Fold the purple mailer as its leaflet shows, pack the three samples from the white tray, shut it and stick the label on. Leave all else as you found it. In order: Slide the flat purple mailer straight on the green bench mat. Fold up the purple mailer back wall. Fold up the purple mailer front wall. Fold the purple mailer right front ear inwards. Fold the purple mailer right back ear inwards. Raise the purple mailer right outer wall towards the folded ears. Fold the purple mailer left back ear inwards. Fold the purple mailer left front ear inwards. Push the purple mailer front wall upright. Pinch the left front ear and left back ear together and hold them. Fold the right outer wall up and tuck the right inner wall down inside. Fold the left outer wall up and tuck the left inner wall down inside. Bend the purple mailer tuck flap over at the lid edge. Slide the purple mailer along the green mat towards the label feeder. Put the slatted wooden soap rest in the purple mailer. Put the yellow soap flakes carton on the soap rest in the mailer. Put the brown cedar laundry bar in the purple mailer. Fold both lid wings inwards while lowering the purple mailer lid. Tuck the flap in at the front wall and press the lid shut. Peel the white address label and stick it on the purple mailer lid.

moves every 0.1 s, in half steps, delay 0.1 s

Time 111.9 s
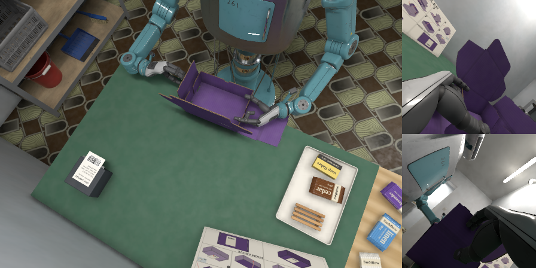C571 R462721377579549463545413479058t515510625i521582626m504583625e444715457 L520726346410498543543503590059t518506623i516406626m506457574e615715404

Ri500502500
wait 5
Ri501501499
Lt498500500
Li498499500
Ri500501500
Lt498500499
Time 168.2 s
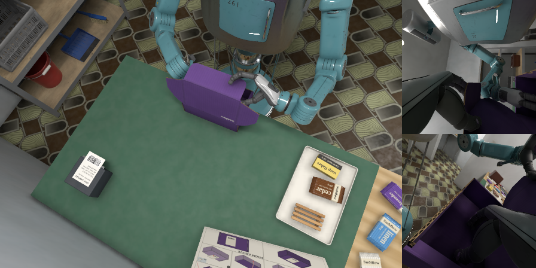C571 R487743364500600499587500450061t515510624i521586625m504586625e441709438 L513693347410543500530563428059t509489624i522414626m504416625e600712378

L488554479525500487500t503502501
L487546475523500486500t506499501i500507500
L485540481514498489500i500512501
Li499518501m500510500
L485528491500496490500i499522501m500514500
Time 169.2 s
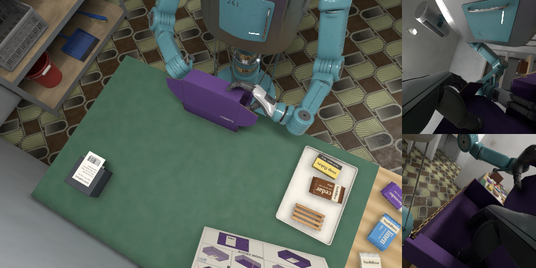C571 R486743364500600500587500450061t516511624i521588625m504587625e441709439 L512700345411545510530573439067t514491625i522408624m503410625e598712377

L500464508489496494500i499528498m502517498
L507442503500498492500i500523497
L527430495510498492500i500513498m500498501
L551432489516500491500i500503499m499490501
L570438487516500493500i500496501m499489501
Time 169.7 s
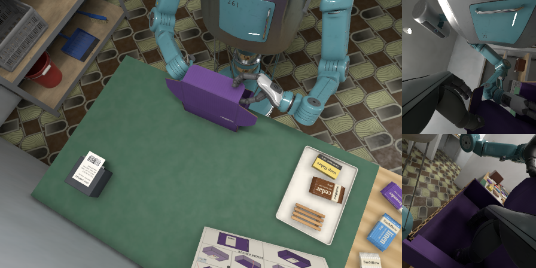C571 R487743364500600500587500450061t516509624i521586625m504585625e441709438 L516687346413549507534570437045t515491625i521436623m505426625e601710375

L576446486515500495500i500491501m499492500
L563458488511500494500i500486502m500496500
L545472490509502496500i500485501
L522486494i500489501
hold
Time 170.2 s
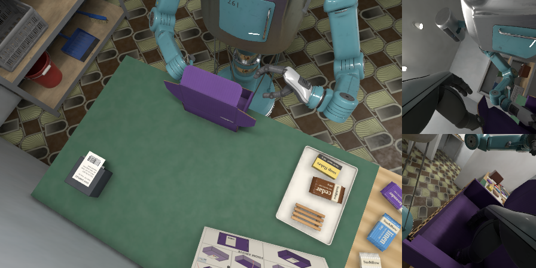C571 R487743364500600500587500450061t516509624i521586625m504585625e441709438 L532675344416552513538574445058t515491625i521420625m504416625e612704372

hold
Li500499500
R495524503 L499502494500498498500t500503500i500496500m500497501
R497512504500502500500 L506502479503488494500t500504500i500495500m500495501
R500498500 L515504462506478489500m500496500
R505488493493500503500 L522506449507472485500
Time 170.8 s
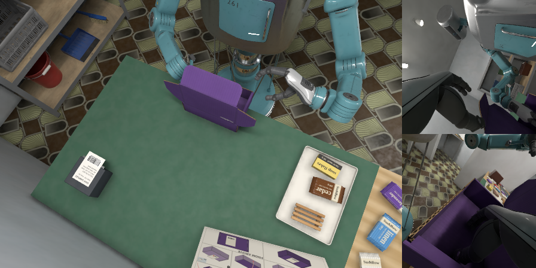C571 R487743364499600500586500450061t516510624i521586625m504586625e441709439 L533676341416554509543574448066t515494625i521412626m504412626e613703372

R509482483484496507500 L525506444507468483500
R513488476477490514500t500499500i500501500 L526506442509466483500
R514496470472486517500 L526506440509466483500e537472499
R514500470470484519500 L526506440508466481500e537470497
R514500470470484519500 L526506442508466481500
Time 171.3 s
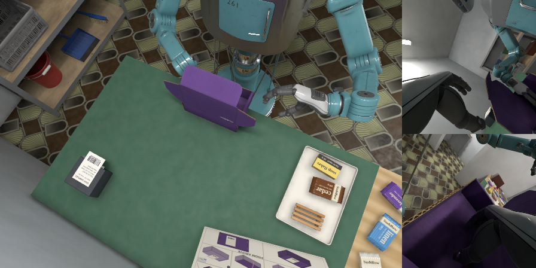C571 R489740358490598482590501456063t515508625i521586625m504586625e442709437 L540677325426567490566569470068t515495625i521412626m504411625e621698371

R514502470470484519500 L526506442507464483500
R512502468470486519500 L526506442507464483500
R504502468479490514500 L524508441507466483500
R496502469488494508500 L524510441509466483500
R488502467 L524516439510466482500
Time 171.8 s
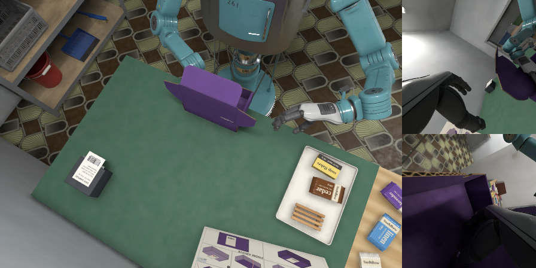C571 R491740348479588458594507466063t515508625i521586625m504586625e443709435 L548679309444579475581558499068t515495625i521412626m504411625e628690369

R483502464 L524520439508466481500
R475500452498500500500 L524526439507466483500
R467500441 L524532441507466483500
R464500432500502500500 L524536439507466483500
R463500430 L522540439508466481500
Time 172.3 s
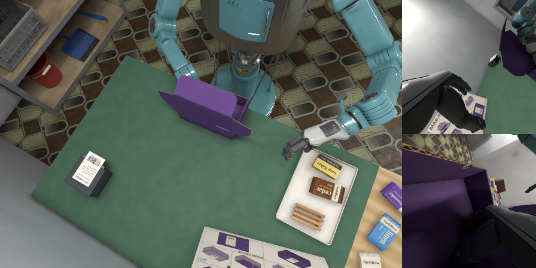C571 R485740336478587456594507467063t516508625i521586625m504586625e443705428 L555686292466588468585543529068t515495625i521412626m504411625e630684365

R463500430500502500500 L522542439510466482500
R460500431 L522542439509466483500
R462500432498502500500 L524544439507466483500
R464500434 L524544437508466481500
R470500443500502500500 L522544437508466481500
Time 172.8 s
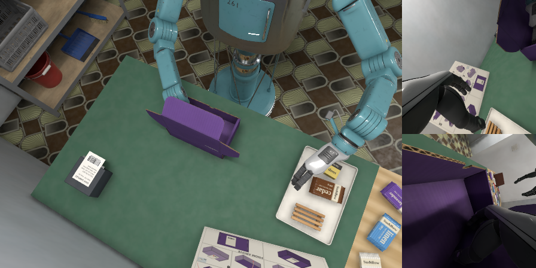C571 R475740317478587457594506465063t516508625i521586625m504586625e446697414 L562698276491595469577526558068t515495625i521412626m504411625e625682359

R476502455 L522542437507468483500
R481502464 L524544437507468483500
R485500475 L524544437508466481500
R497492504502504498500 L523544435508466481500
R506484534505506495500 L522544437508466481500
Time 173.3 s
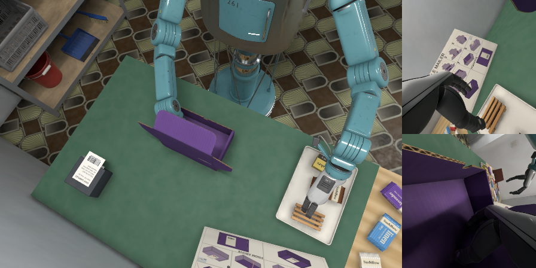C571 R469740307478588458593506464063t516508625i521586625m504586625e451688404 L569710259516596478559509580068t515495625i521412626m504411625e611681351

R510478553508508491500 L518538447507470485500
R509470559509510487500 L514530458505478487500
R499448559511512484500 L509518475502488492500
R489426557512512482500
R480410553512512478500
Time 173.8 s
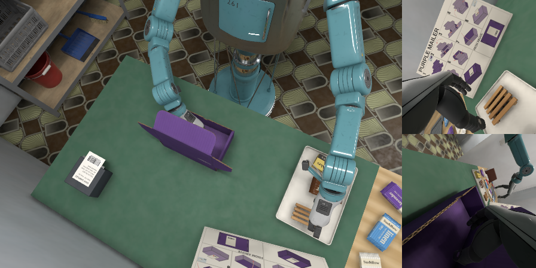C571 R471730322484593466590500456063t516508625i521586625m504586625e443694414 L574717248530595487542499591068t515495625i521412626m504411625e595675343

R469406553513512476500
R452414556513512476500 L500500500500500500500
R436428559511510476500
R425438563511508476500 L498500500
R420440564511506476500
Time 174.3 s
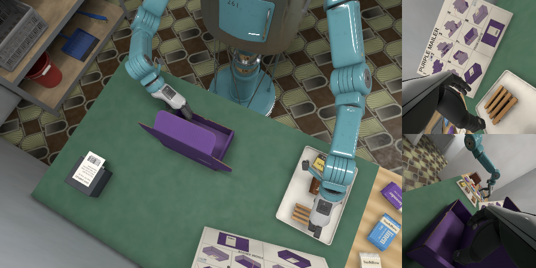C571 R460709337501597476584486447063t516508625i521586625m504586625e430692422 L574717248530595487542500591068t515495625i521412626m504411625e595675343

R421442562511506476500
R423446560510506478500
R438456549508504481500
R454468536505502487500
R476484518503500493500
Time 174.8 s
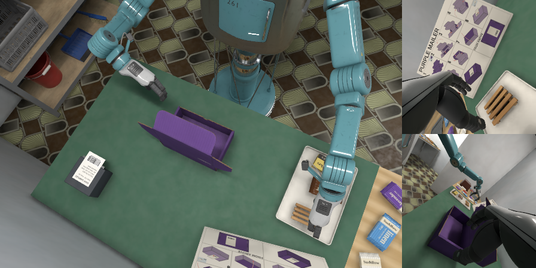C571 R442695353519597483577475441063t516508625i521586625m504586625e419688434 L574717248530595487542500591068t515495625i521412626m504411625e595675343

hold
R500500500
hold
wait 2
L502500500
L502498500
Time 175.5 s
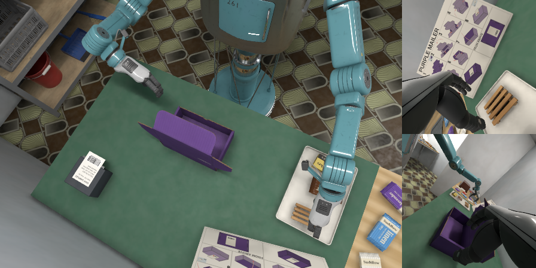C571 R440694354521597484577474441063t516508625i521586625m504586625e418687435 L574717248530595487542500591068t515495625i521412626m504411625e595675343

hold
hold
hold
R500506500e503508496 L500506500
R500520500e500522498 L500522500e494530501
R500536498e494536499 L500538500e490552500
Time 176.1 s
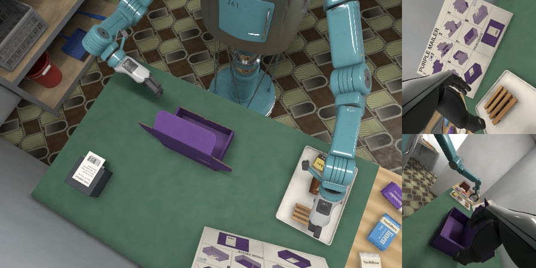C571 R440695354521597484577474441063t516508625i521586625m504586625e418687435 L574718248530595487542500591068t515495625i521412626m504411625e595676343

R498542498e490542500 L500544500e492562498
R498534500e490536500 L500534500e496554499
R500516502e492520500 L500516500e494536499
hold
hold
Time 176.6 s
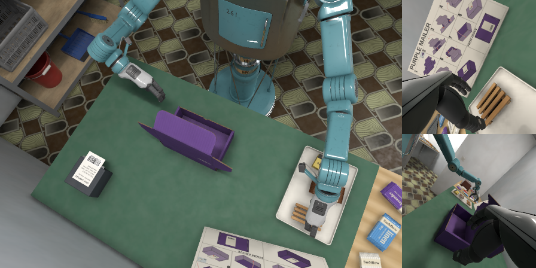C571 R440702354521597484577474441063t516508625i521586625m504586625e416696435 L574726248529595487542500591068t515495625i521412626m504411625e594689343

L500500500
hold
hold
L500512502
L502532502
L502544502
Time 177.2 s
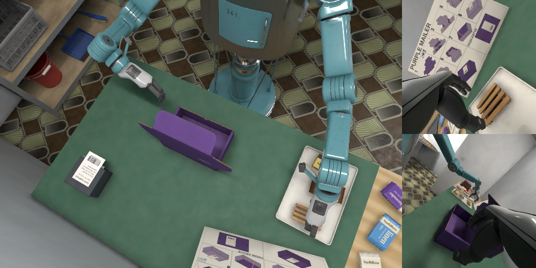C571 R440702354521597484577474441063t516508625i521586625m504586625e416696435 L574726249530595487542500591068t515495625i521412626m504411625e593689344

L502546502
L502540502
L502534500
L500530500
L500530500
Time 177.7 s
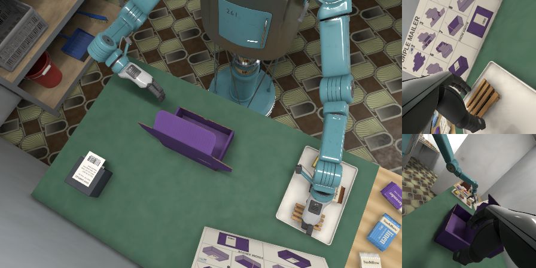C571 R440702354521597484577474441063t516508625i521586625m504586625e416696435 L574737249530595487542500591068t515495625i521412626m504411625e592692345

L500522500
hold
hold
Lt500502500i500499500m500501500
Lt500497500i500504500m500505500
L500500500i500504500
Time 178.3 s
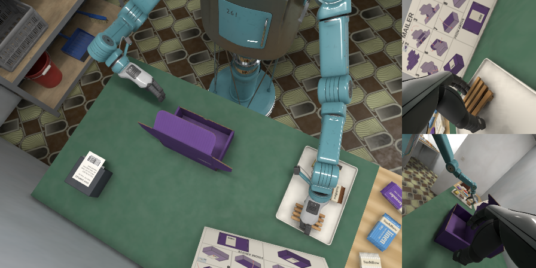C571 R440702354521597484577474441063t516508625i521586625m504586625e416696435 L574742249530595487542500591069t515495625i521411626m504411625e591693345

Lt501497500m500505500
Lt500497500i500504500m500505500
Li500504500m500505500
Lt500497500i500504500m500505500
Lt500497500i500504500m500505500
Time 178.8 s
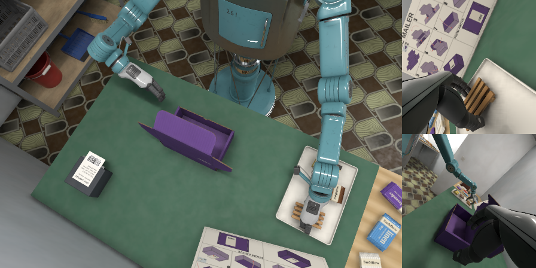C571 R440702354521597484577474441063t516508625i521586625m504586625e416696435 L574742249530595487542500591058t515491625i521418626m504419625e591693345

Lt500502500i500505500m500501500
Li500505500m500499500
Lt500497500i500501500m500501500
Lt501491499i500502499m500503499
Lt501487499i500504499m500505499
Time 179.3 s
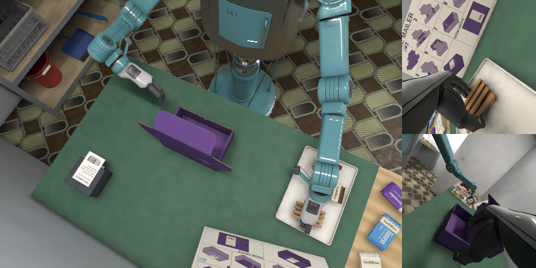C571 R440702354521597484577474441063t516508625i521586625m504586625e416696435 L574742249530595487542500591057t515493625i521422626m504421626e591693345

Li500506499
Lt500489499i500508499m500506499
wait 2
Lm500505499
hold
L500488500
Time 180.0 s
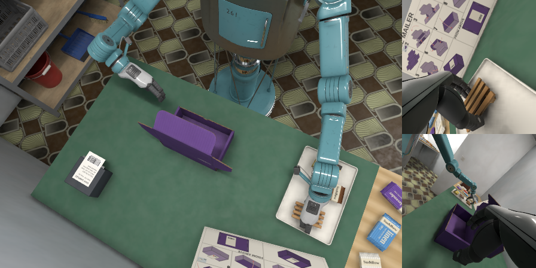C571 R440702354521597484577474441063t516508625i521586625m504586625e416696435 L574742249530595487542500591053t515491624i521422625m504422625e591693345

L500468500
L500446500
L500432500
L495420505500504500500
L488408512500510500500
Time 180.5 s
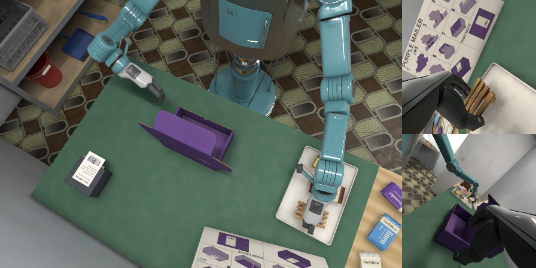C571 R440702354521597484577474441063t516508625i521586625m504586625e416696435 L574732249530595487542500591053t515491624i521422625m504422625e593691345

L477422524500520500500
L464452538500530500500
L454482546500536500500
L454494550500538500500
L454498550502540500500
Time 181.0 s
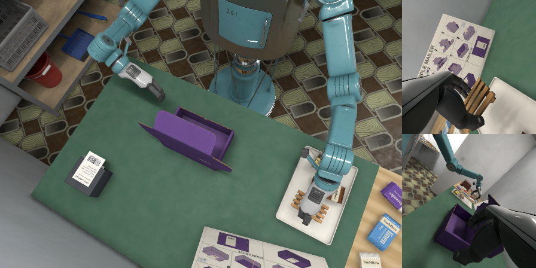C571 R440702354521597484577474441063t516508625i521586625m504586625e416696435 L567716256526594480560500580053t515491624i521422625m504422625e598691346

L452498550502540500500
L452498548500540500500
L454498548500538500500
L454498548502538500500
L454498548502540500500
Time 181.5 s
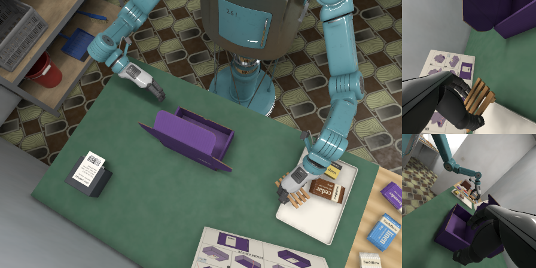C571 R440702354521597484577474441063t516508625i521586625m504586625e416696435 L554715269518594472584500554053t515491624i521422625m504422625e602696349

L454498548502540500500
L454498548502538500500
L452498548500538500500
L452498548500538500500
L454498548502540500500
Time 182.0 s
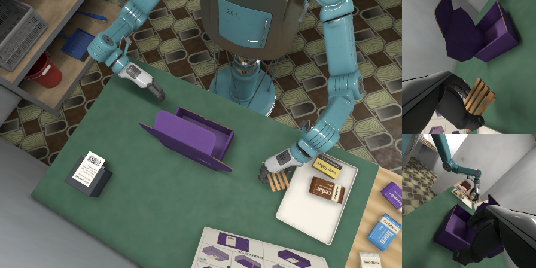C571 R440702354521597484577474441063t516508625i521586625m504586625e416696435 L541714282507594468598500520053t515491624i521422625m504422625e602697350

L454496546502540502500
L454498546500538502500
L454498548500538500500
L454498548500540500500
L452498546502540500500
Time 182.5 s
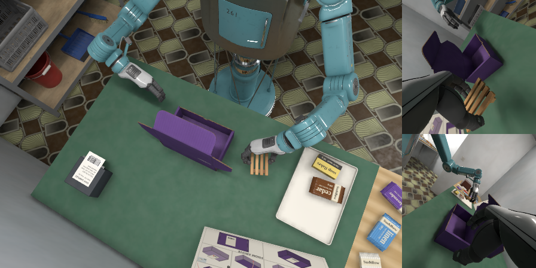C571 R440702354521597484577474441063t516508625i521586625m504586625e416696435 L529714295495594467599500484053t515491624i521422625m504422625e598698350

L457498543502536500500
L462496537500532500500
L474498528500522500500
hold
L498500502
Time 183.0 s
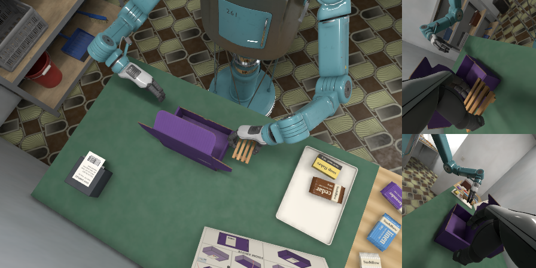C571 R440702354521597484577474441063t516508625i521586625m504586625e416696435 L518713306485594470589500455053t515491624i521422625m504422625e592697348

hold
hold
L487502504
L466504510
R500500500 L440506517
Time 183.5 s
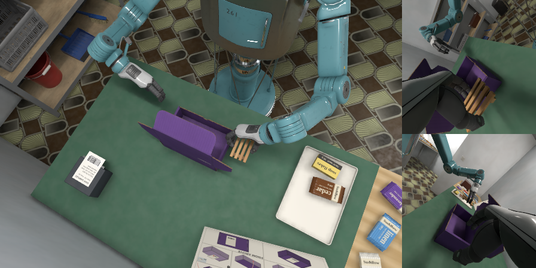C571 R440702354521597484577474441063t516508625i521586625m504586625e416696435 L516713306485595471589500455053t515491624i521422625m504422625e591697348

L416506522
L403506528
L399508529
L416524524
L444548516
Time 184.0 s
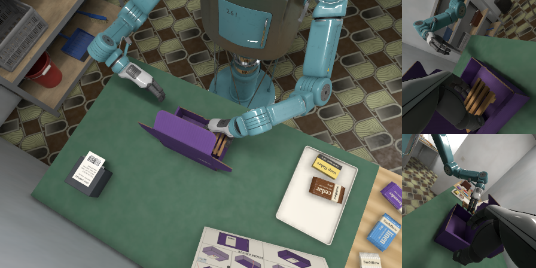C571 R440702354521597484577474441063t516508625i521586625m504586625e416696435 L493715313485595471589500455053t515491624i521422625m504422625e576697348

L472568507
L491576502
L500572502
L500562500
L500548500
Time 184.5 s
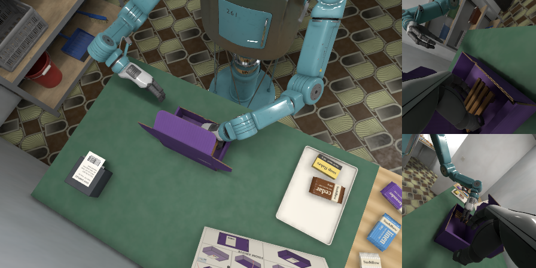C571 R440702354521597484577474441063t516508625i521586625m504586625e416696435 L487733314485595471589500455053t515491624i521422625m504422625e571702353

L500534500
L500526500
L500522500
L502516500
hold
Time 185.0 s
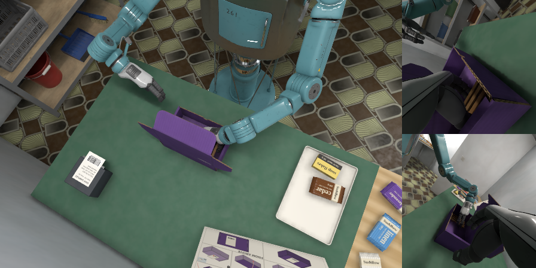C571 R440702354521597484577474441063t516508625i521586625m504586625e416696435 L487741314485595471589500455053t515491624i521422625m504422625e571705355

L500502500
hold
Li500506500
Lt500495500i500503500m500502500
Lt501500500i500499500m500499500
Lt500501500
Lt500501500i500498500m500498500
Lt500502500i500498500m500498500
Lt500503500i500497500m500496500
Lt500508500i500490500m500489500
Lt500509500i500487500m500487500
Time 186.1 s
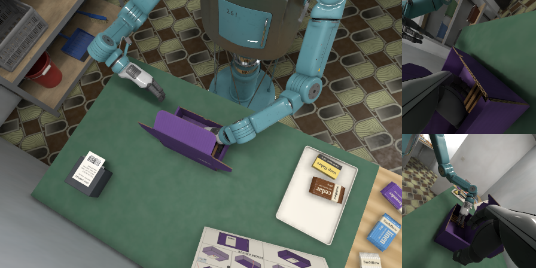C571 R440702354521597484577474441063t516508625i521586625m504586625e416696435 L487742314485595471589500455059t515494624i521419625m504419625e571705355

Lt500505500m500490500
hold
hold
hold
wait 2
L500490500
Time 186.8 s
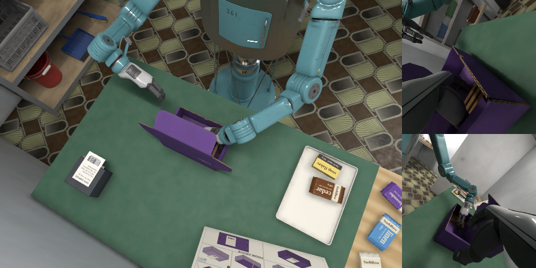C571 R440702354521597484577474441063t516508625i521586625m504586625e416696435 L487742315485595471589500455079t515501624i521406625m504406625e571705355

L500472500
L500452498
L500436500
L504420499
L511404496
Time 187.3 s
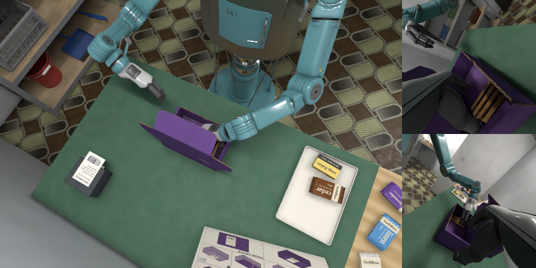C571 R440702354521597484577474441063t516508625i521586625m504586625e416696435 L487731315485594471589500455079t515501624i521406625m504406625e572703353

L539418489
L573448480
L597472474
L605484472e569502499
L605490472
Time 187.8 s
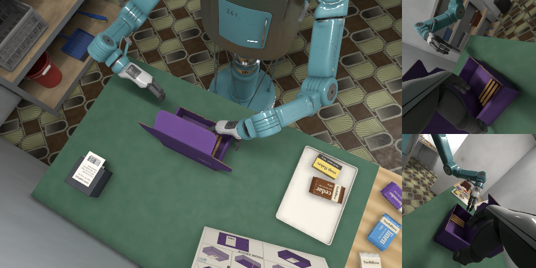C571 R440702354521596484577474441063t516508625i521586625m504586625e416696435 L504715310485594471589500455079t515501624i521406625m504406625e581698348

L607498474502502498500
L607504476503504496500
L608512478503504496500
L608518480505506497500
L607518482504506499500
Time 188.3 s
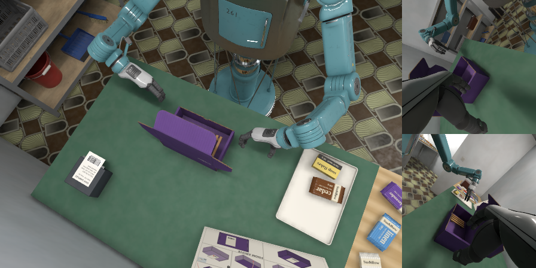C571 R440702354521596484576474441063t516508625i521586625m504586625e416696435 L532716303486595473588500453079t515501624i521406625m504406625e600697350

L605518482502506498500
L605520482503504496500
L608520480505504497500
L608520480505506497500
L607520482505506497500
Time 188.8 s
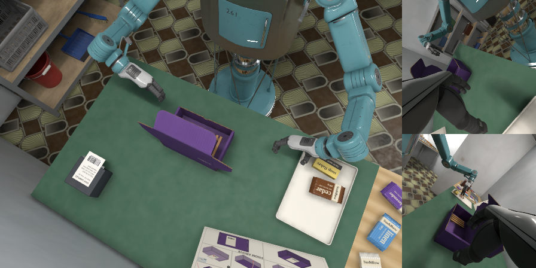C571 R440702354521596484576474441063t516508625i521586625m504586625e416696435 L561721298485596477586500448079t515501624i521406625m504406625e615694354

L605520482503506496500
L605520482503506496500
L605520482503506496500
L591516485503504496500
L569512489503502496500
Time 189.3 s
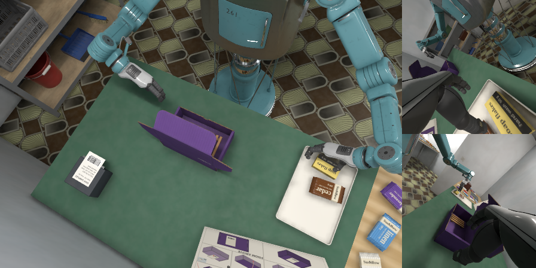C571 R440702354521597484577474441063t516508625i521586625m504586625e416696435 L589726294486597481582501443079t515501624i521406625m504406625e622688354

L540508493
L517504497500502498500
hold
hold
L498500500
Lt500505500i500494500m500494500
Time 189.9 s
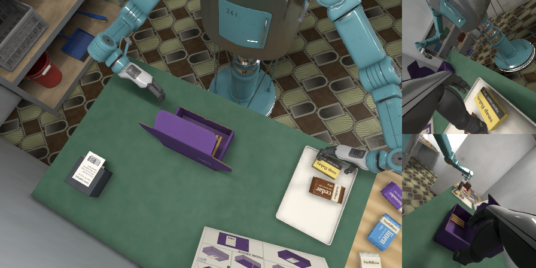C571 R440702354521597484577474441063t516508625i521586625m504586625e416696435 L596727293487597482581500442079t515501624i521406625m504406625e623685353

Lt500511499i500492500m500488500
Li500493500m500489500
Li500494499
hold
hold
hold
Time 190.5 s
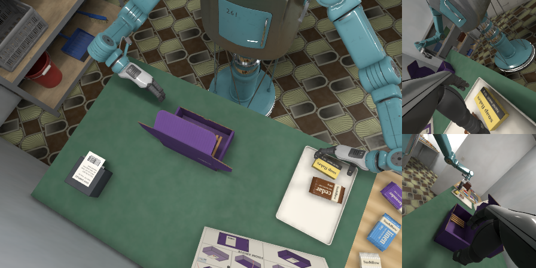C571 R440702354521597484577474441063t516508625i521586625m504586625e416696435 L596727292487597482582500442096t515512623i521395624m504394626e623685353

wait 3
L502510500
L502524498
L502536498
L502538500
L502536500
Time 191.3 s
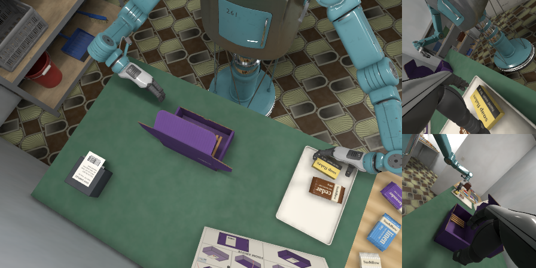C571 R440702354521597484577474441063t516508625i521586625m504586625e416696435 L597733292487597482582500442096t515512623i521395624m504394626e622686353

L502532500
L500528500
L500528500
L500520500
hold
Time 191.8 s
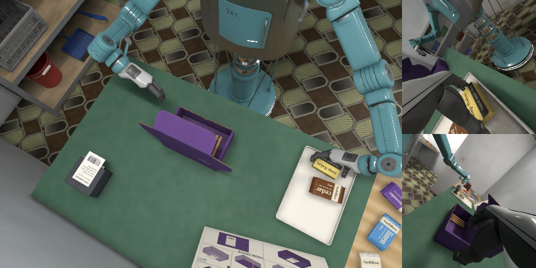C571 R440702354521597484577474441063t516508625i521586625m504586625e416696435 L597741293487597482581500442096t515512623i521395624m504394626e620688353

hold
L500500500i500501500
Lt500496501i500505501m500505500
Li500502501
Lt500494501i500497499
Lt500498501m500504500
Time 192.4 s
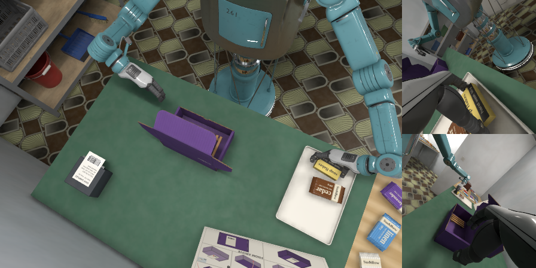C571 R440702354521597484577474441063t516508625i521586625m504586625e416696435 L597741293487597482582500442095t515509624i521400626m504398626e619689353

Lm500504500
Lm500504500
Lm500504500
Lm500504500
Lt500497501i500501500m501500500
Lt500493502i500503501m500501500
